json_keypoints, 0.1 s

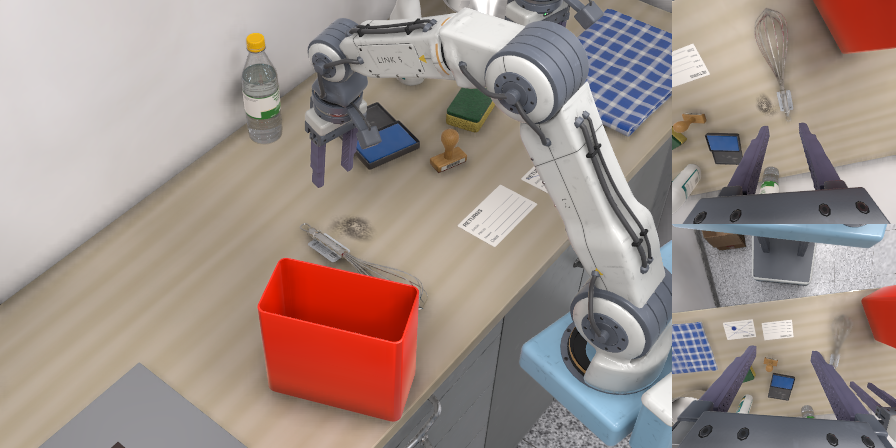R 601 49 323, 0 0 -100, 0 100 0, 80. L 742 293 192, 14 -1 -99, -1 100 -2, 43. Camera -133 914 1215, 56 -40 -73, -61 -79 -3
{"right": {"points": [601.1, 48.9, 442.6, 601.0, -1.1, 322.7, 601.1, 98.9, 322.6]}, "left": {"points": [725.5, 294.6, 311.1, 741.7, 324.4, 191.8, 742.1, 261.3, 192.8]}}

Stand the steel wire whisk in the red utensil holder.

{"right": {"points": [601.1, 48.8, 442.7, 601.1, -1.3, 322.7, 601.2, 98.7, 322.7]}, "left": {"points": [761.7, 296.1, 271.5, 765.8, 334.9, 151.1, 768.9, 254.5, 152.2]}}
